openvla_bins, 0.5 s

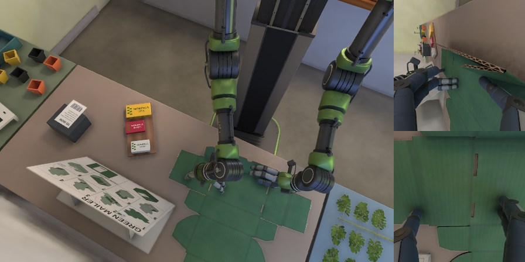R 31 203 1080, 0 44 90, 95 27 -13, 126, tips 0 -75 145, 12 74 147, -12 74 147. L 228 172 1045, -81 -9 58, 44 55 71, 68, tips 0 43 146, 12 -42 147, -12 -42 147. Base. Camera 1936, 1 -44 -90

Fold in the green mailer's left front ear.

128 123 131 128 122 116 236 128 128 128 128 128 128 128 128 128 167 158 102 127 125 118 140 128 128 128 128 128 128 128 128 128 128 128 128
